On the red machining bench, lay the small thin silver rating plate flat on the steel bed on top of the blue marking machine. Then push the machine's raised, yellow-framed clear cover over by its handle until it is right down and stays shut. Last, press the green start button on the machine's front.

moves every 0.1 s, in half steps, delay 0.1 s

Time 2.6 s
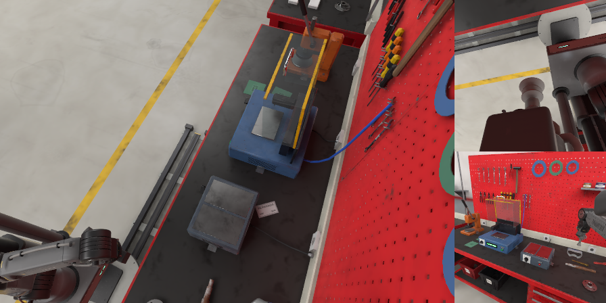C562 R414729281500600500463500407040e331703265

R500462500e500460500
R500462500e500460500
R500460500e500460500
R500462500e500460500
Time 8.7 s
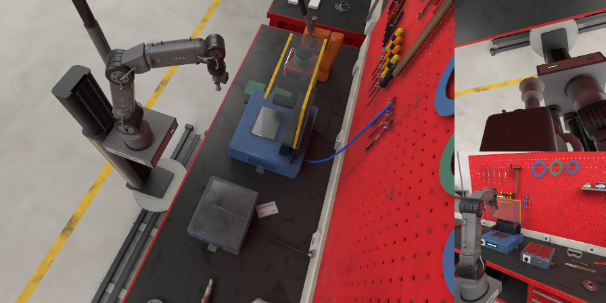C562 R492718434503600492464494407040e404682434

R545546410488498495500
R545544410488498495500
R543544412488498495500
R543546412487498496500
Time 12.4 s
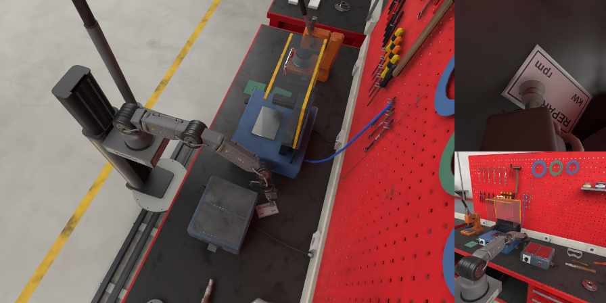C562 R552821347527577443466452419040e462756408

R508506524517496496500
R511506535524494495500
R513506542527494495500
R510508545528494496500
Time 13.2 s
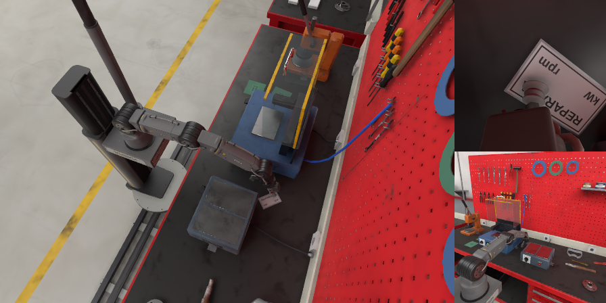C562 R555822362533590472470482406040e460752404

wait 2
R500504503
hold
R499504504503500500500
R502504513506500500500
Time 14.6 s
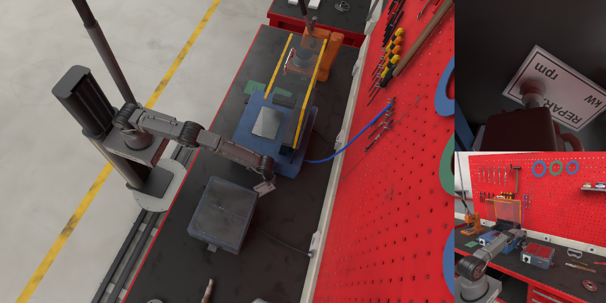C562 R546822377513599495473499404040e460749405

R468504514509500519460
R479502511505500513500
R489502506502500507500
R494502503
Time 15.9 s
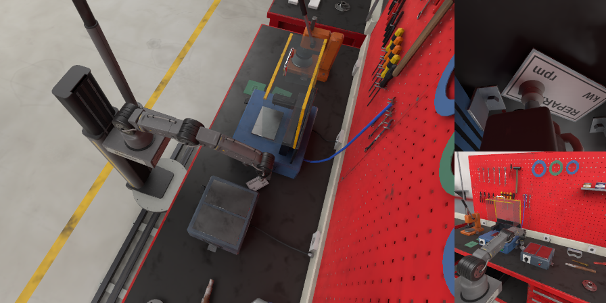C562 R539818381500600500473500404000e459744405

R443416529
R438416532501496501500
R436416534501494501500
R439420536500492503500
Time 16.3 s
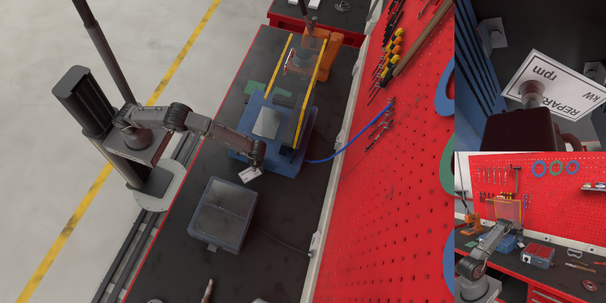C562 R528800387501600500476500403000e448719407

R447426552500484503500e443430521
R460436570501476501500
R478454583500470500500
R497470595500466500500
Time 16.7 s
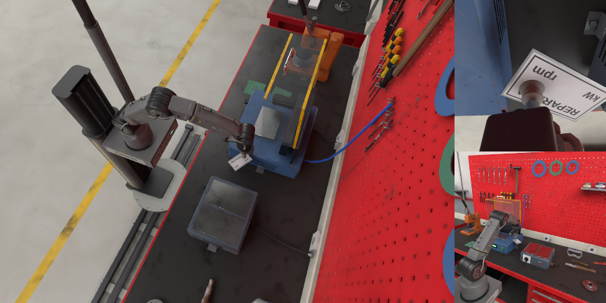C562 R516784398500600500487500401000e436702412

R514480600500464503500
R525482599501466501500
R542488596500470500500
R555492591500476500500
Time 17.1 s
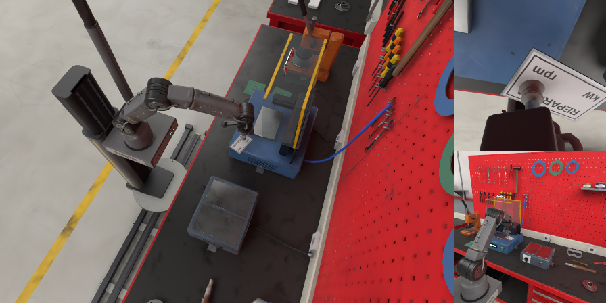C562 R518778420500600500513500401000e435700419

R564496587500480500500
R568498582500482500500
R570498581501484499500
R568498577501484499500
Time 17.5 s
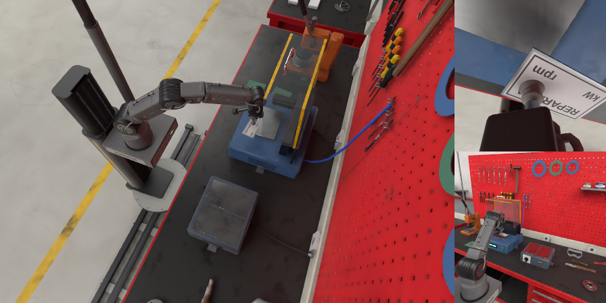C562 R531777439499600500530500404000e447710427

R555498561499486499500
R540500545499490499500
R521500525
hold
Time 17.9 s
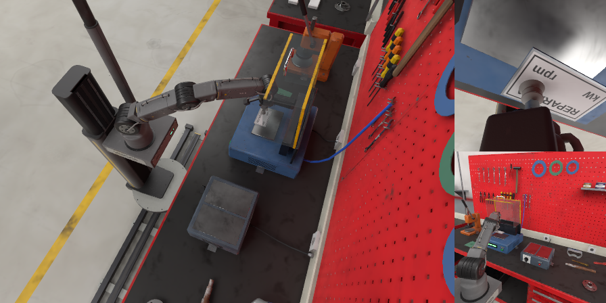C562 R543776453500600500539500408000e458725437

hold
hold
R513522495
R524542489
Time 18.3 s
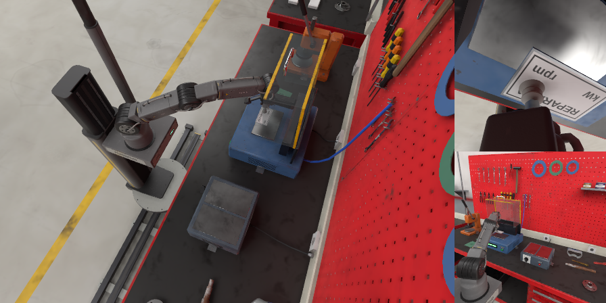C562 R544777454500600500539500408000e459729438

R526552489
R518550492
R510538495
R504526498500500500530
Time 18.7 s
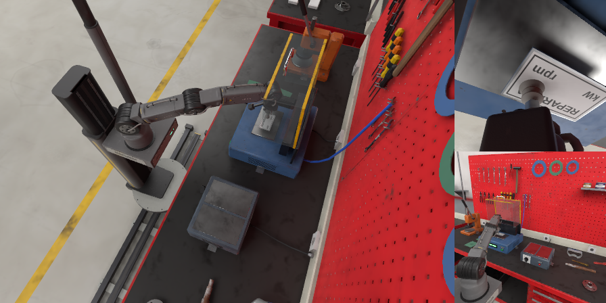C562 R549788452500600500539500408000e463738439

R500512500
R500504500
hold
hold
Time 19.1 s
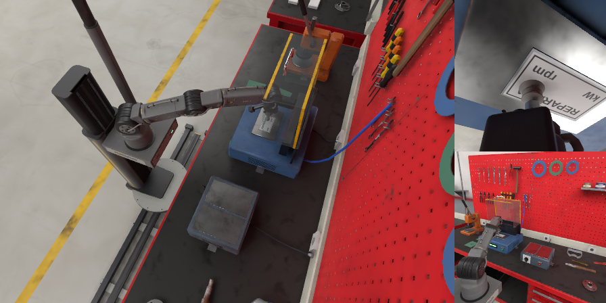C562 R549790452500600500539500408040e463739438

hold
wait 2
R500476500500500497500
R499446499498500496500
R496420499492498488500
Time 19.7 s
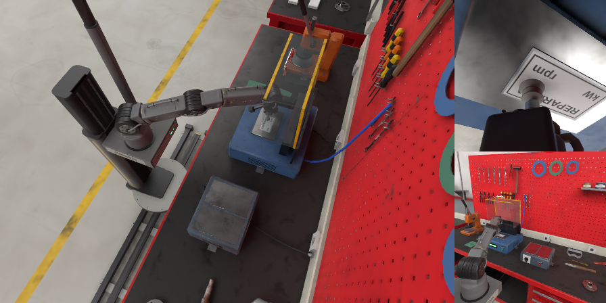C562 R549788452500600500539500408040e463737438

R493406499486496479500
R489396498485494475500
R489396498485494472500
R489398498483494471500
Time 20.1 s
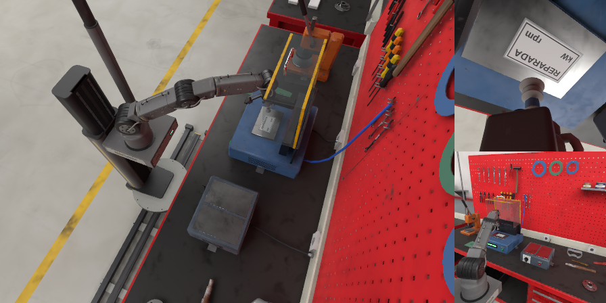C562 R548768451514599492541487410040e455720438

R489398498483494471500
R489398498483494471500
R491398498483496471500
R491396498483496471500
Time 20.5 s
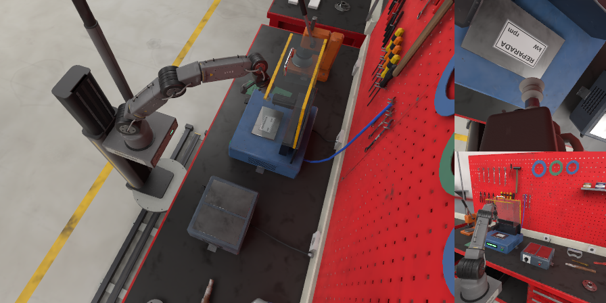C562 R545746451536591481540467415040e442704439

R489396498483494471500e452458499
R489398498485494472500
R490398496483494471500
R491400498483494471500
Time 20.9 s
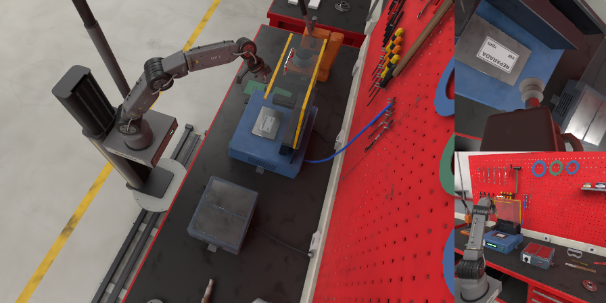C562 R543723450556578473534448421040e432695440

R490398499483494471500
R489398498483496471500
R489398498483496471500
R490398499483494471500
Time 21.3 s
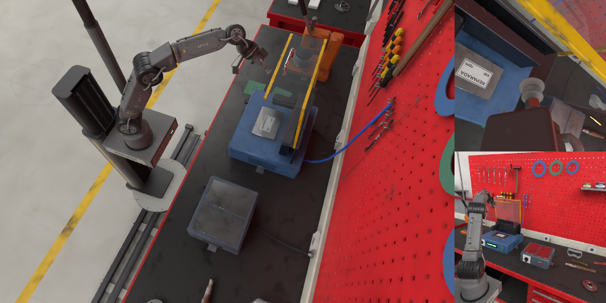C562 R541700450573560467523432430040e423690441

R493398496483494471500
R501400493483494471500
R514408488483496471500
R546446477488496478500
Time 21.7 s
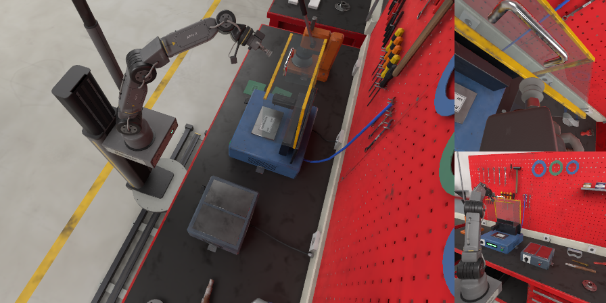C562 R540675448586535464508419441040e419688442

R577486467492498488500
R586514463497500494500
R575528469
R545534481
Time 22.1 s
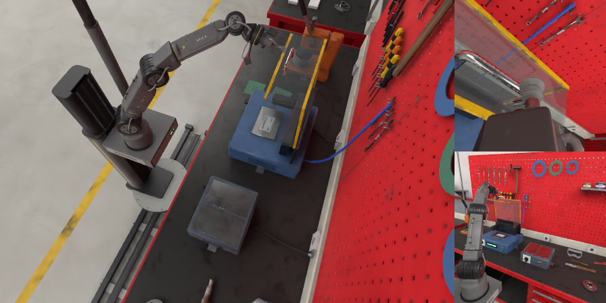C562 R555672442589526463502416445040e435698442

R519536491
R506522497
hold
hold
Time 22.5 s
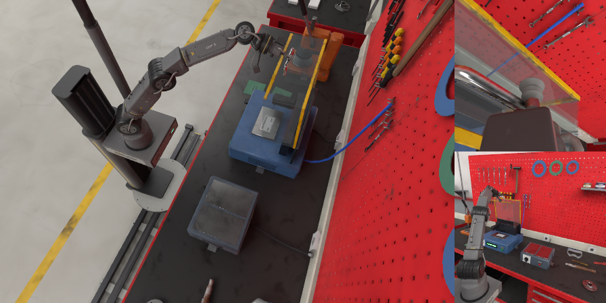C562 R559678440589526463502416445040e436698442

hold
R483510506
R468524514
R447532522
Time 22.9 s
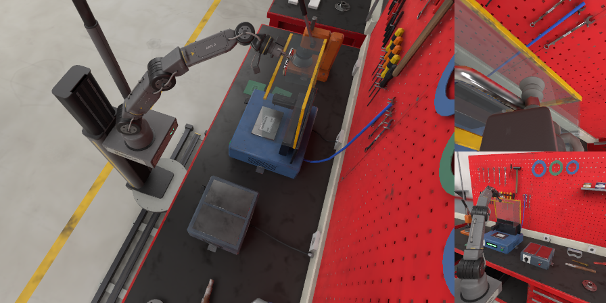C562 R557680441589526463502416445040e430694442

R437544527
R430554528
R429560530
R433568528
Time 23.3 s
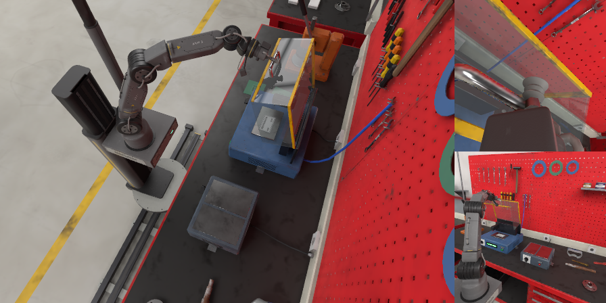C562 R543690446590525464501416445040e413685442

R437572527
R442576525
R447580522
R451584520
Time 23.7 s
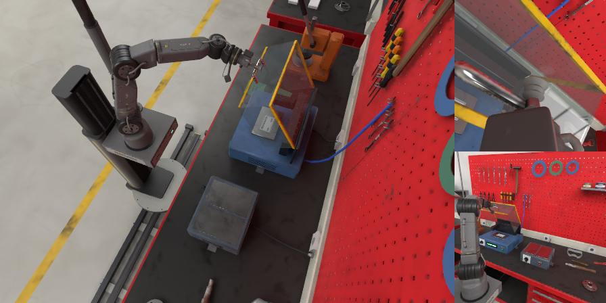C562 R529705452590526464502416445040e402682441

R457588520
R462590517
R468592514
R475596512
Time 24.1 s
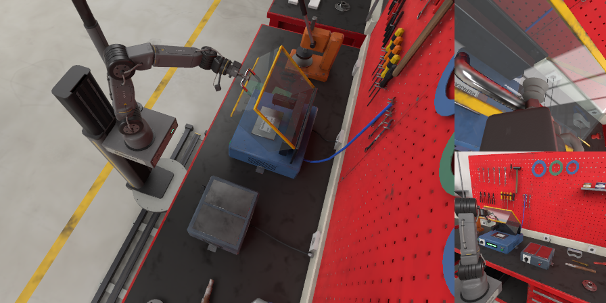C562 R521722455590526464502416445040e400681442

R481598509
R486596506
R490598505500500500500
R499600501
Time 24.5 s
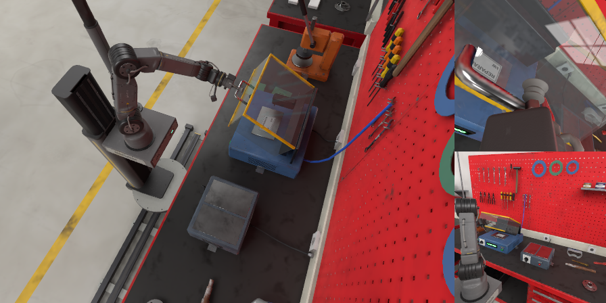C562 R515746458589526464502416445040e408684445

R504598498
R508594497
R513588495
R514572494
